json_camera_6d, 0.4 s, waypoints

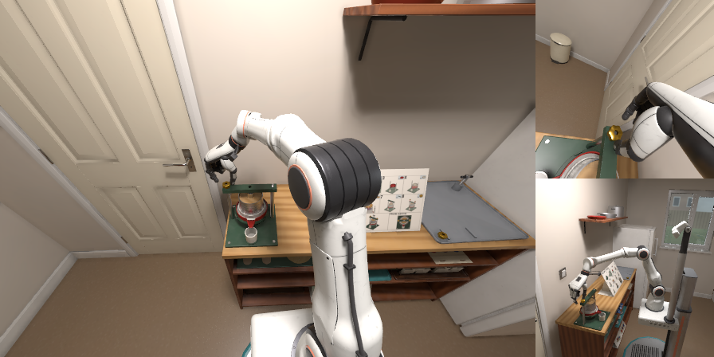R -190 8 790, 1 75 66, -95 -19 23, 31, tips 16 29 177, 22 100 178, 9 62 105, -14 57 94, -30 56 84. Base. Camera 774, 0 -76 -65
{"arm": {"position": [-0.190, 0.008, 0.790], "rotation": [-0.302, 0.630, -0.716, -0.953, -0.193, 0.233], "gripper": 0.031, "thumb": [0.016, 0.029, 0.177], "index": [0.022, 0.100, 0.178], "middle": [0.009, 0.062, 0.105], "ring": [-0.014, 0.057, 0.094], "little": [-0.030, 0.056, 0.084]}, "base": [0.000, 0.000, 0.000]}

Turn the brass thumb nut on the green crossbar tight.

{"arm": {"position": [-0.195, 0.034, 0.761], "rotation": [-0.304, 0.627, -0.717, -0.953, -0.200, 0.229], "gripper": 0.025, "thumb": [0.025, 0.036, 0.176], "index": [0.022, 0.100, 0.178], "middle": [0.009, 0.062, 0.105], "ring": [-0.014, 0.057, 0.094], "little": [-0.030, 0.056, 0.084]}, "base": [0.000, 0.000, 0.000]}
